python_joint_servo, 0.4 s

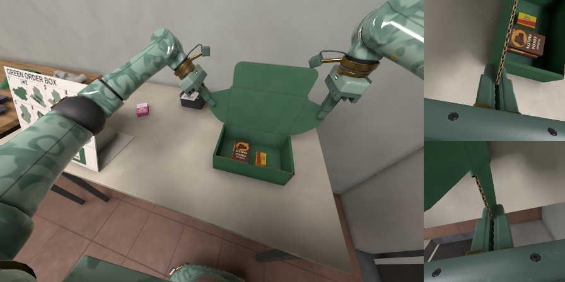R joints 108 34 -77 73 138 -132 3, 615 -240 199, 0 1 -100, 100 -9 0, 2. L joints 91 28 -57 67 134 -104 -22, 637 108 180, -1 -65 -76, -100 2 0, 2. Torso joints 213. Base. Head 12 48. Camera 200 16 464, 65 14 -74, 21 -98 0
right.servo_j([1.879, 0.598, -1.350, 1.272, 2.402, -2.311, 0.047])
right.gripper.move(0.002)
left.servo_j([1.580, 0.486, -1.003, 1.161, 2.344, -1.807, -0.392])
left.gripper.move(0.002)
torso.move(0.213)
base.move(0.000, 0.000, 0.000)
head.move(0.209, 0.838)

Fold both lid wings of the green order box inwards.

right.servo_j([1.932, 0.646, -1.450, 1.385, 2.424, -2.219, 0.396])
right.gripper.move(0.000)
left.servo_j([1.540, 0.643, -1.054, 1.522, 2.099, -1.513, -0.068])
left.gripper.move(0.000)
